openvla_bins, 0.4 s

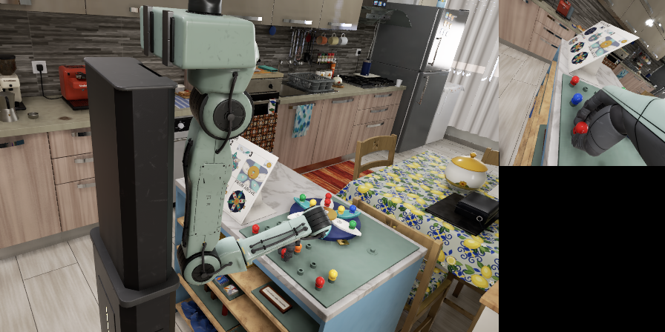R 122 296 1220, -12 88 47, -17 -48 86, 15, tips 20 37 149, 31 71 151, 8 71 151, -13 49 80. Base. Camera 812, 11 -90 -43

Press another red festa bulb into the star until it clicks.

128 126 127 128 128 128 1 129 138 125 127 122 126 128 123 126 128 128 123 128 128 128
